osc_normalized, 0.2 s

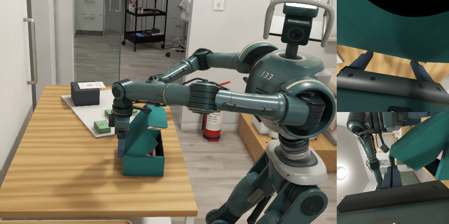R 455 -86 1037, 3 100 0, 15 0 -99, 2. L 579 24 931, 0 -1 -100, 2 100 -1, 100. Base. Camera 605 1312 1639, -13 -91 -40, -99 10 8

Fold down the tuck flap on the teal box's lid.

[0.021, -0.001, -0.065, -0.013, -0.393, 0.000, 0.93, 0.000, 0.000, 0.000, 0.000, 0.000, 0.000, -0.82, 0.000, 0.000, 0.000]
